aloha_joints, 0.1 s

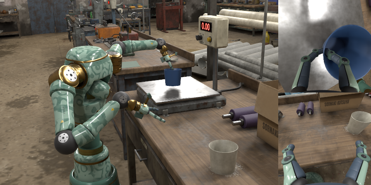R joints 35 40 -38 133 34 -62 116, 407 -37 152, 69 56 -46, 63 -78 0, 83, tips 0 -61 89, 0 61 90. L joints 87 123 -84 82 -65 71 -108, 170 590 167, 47 -3 -88, 39 -89 24, 0, tips 0 3 95, 0 -4 96. Torso joints 370. Camera 966 -1126 632, -49 82 -30, 86 50 -5
[1.512, 2.148, -1.458, 1.426, -1.132, 1.237, -1.883, 0.00, 0.000, 0.003, 0.095, 0.000, -0.004, 0.096, 0.617, 0.691, -0.666, 2.328, 0.587, -1.090, 2.016, 1.00, 0.000, -0.061, 0.089, 0.000, 0.061, 0.090, 0.370]

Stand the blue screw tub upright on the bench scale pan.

[1.516, 2.146, -1.473, 1.429, -1.131, 1.224, -1.885, 0.00, 0.000, -0.019, 0.078, 0.000, 0.027, 0.067, 0.617, 0.690, -0.666, 2.328, 0.587, -1.090, 2.016, 1.00, 0.000, -0.061, 0.089, 0.000, 0.061, 0.090, 0.370]
